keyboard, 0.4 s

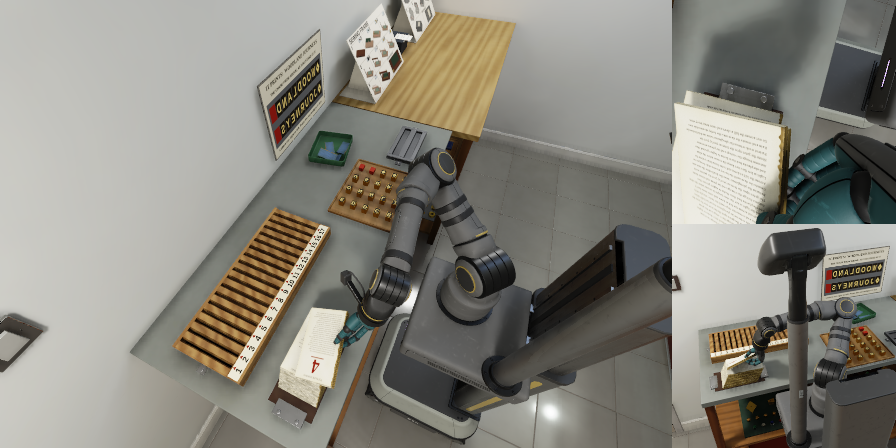R -16 728 209, -73 52 -44, 44 85 27, 5, tips 14 30 104, 18 49 104, 4 46 104. Base. Camera 887, -3 81 59, 100 4 0

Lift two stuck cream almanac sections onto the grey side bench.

> a3 r7 w1 x5
